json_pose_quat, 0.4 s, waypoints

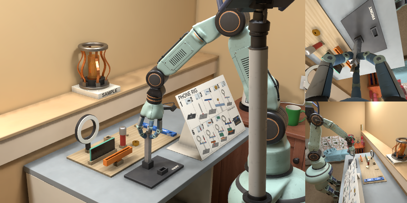R 429 101 1020, 15 0 -99, -49 87 -7, 13, tips 0 -16 145, 10 6 144, -14 8 145. Base. Camera -494 1313 1719, 56 -75 -34, -80 -60 1
{"arm": {"position": [0.429, 0.101, 1.020], "rotation": [0.073, -0.258, 0.963, -0.019], "gripper": 0.013, "thumb": [0.000, -0.016, 0.145], "index": [0.010, 0.006, 0.144], "middle": [-0.014, 0.008, 0.145]}, "base": [0.000, 0.000, 0.000]}

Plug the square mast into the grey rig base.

{"arm": {"position": [0.429, 0.101, 1.015], "gripper": 0.023, "thumb": [-0.002, 0.018, 0.120], "index": [-0.008, -0.008, 0.132], "middle": [0.019, -0.023, 0.107]}}
